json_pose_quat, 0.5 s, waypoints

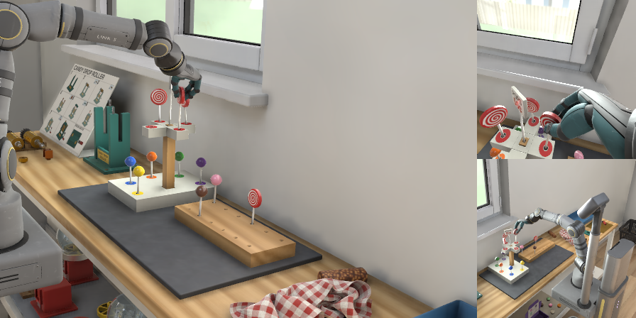R 556 115 308, 10 59 -80, 99 -17 1, 8, tips 13 28 105, 18 49 105, 4 48 106. Base. Camera -175 -1154 546, 56 78 -26, 82 -57 5
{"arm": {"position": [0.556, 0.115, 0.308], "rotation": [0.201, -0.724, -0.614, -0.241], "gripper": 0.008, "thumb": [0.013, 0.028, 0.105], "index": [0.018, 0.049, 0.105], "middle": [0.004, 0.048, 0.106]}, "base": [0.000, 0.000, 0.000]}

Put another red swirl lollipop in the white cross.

{"arm": {"position": [0.556, 0.115, 0.287], "rotation": [0.200, -0.725, -0.614, -0.241], "gripper": 0.000, "thumb": [0.013, 0.033, 0.103], "index": [0.017, 0.047, 0.105], "middle": [0.004, 0.045, 0.105]}, "base": [0.001, 0.000, -0.001]}
